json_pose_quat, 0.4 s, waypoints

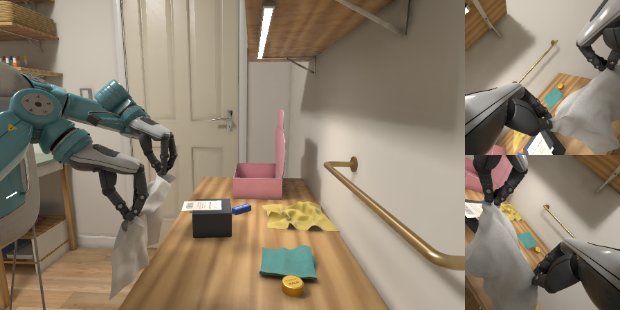R 493 -74 181, 16 4 -99, 97 20 17, 0, tips 16 36 124, 21 49 125, 4 44 124. L 495 110 216, 17 -3 -99, -96 21 -17, 0, tips 15 -38 125, 22 -50 126, 4 -46 125. Base. Camera 704 -545 378, -6 98 -19, 100 6 0
{"right": {"position": [0.493, -0.074, 0.181], "rotation": [0.053, 0.629, 0.773, 0.066], "gripper": 0.000, "thumb": [0.016, 0.036, 0.124], "index": [0.021, 0.049, 0.125], "middle": [0.004, 0.044, 0.124]}, "left": {"position": [0.495, 0.110, 0.216], "rotation": [0.056, -0.626, 0.775, -0.066], "gripper": 0.000, "thumb": [0.015, -0.038, 0.125], "index": [0.022, -0.050, 0.126], "middle": [0.004, -0.046, 0.125]}, "base": [0.000, 0.000, 0.000]}

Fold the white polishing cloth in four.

{"right": {"position": [0.507, -0.074, 0.157], "rotation": [0.065, 0.628, 0.771, 0.077], "thumb": [0.021, 0.077, 0.102], "index": [0.018, 0.023, 0.110], "middle": [0.005, 0.033, 0.116]}, "left": {"position": [0.509, 0.109, 0.188], "rotation": [0.064, -0.623, 0.776, -0.079], "thumb": [0.021, -0.079, 0.102], "index": [0.018, -0.023, 0.111], "middle": [0.005, -0.033, 0.117]}}
